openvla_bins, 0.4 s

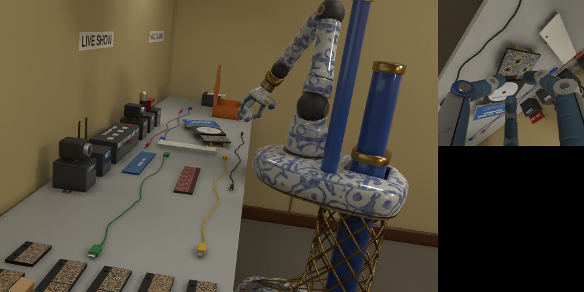R 106 -126 1851, -59 76 26, -80 -53 -27, 32, tips 0 -18 147, 23 14 147, -23 14 147. Base. Camera 508, 12 -96 -27

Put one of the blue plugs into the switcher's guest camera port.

128 128 128 128 128 128 57 128 128 128 128 128 128 128 128 128 160 86 163
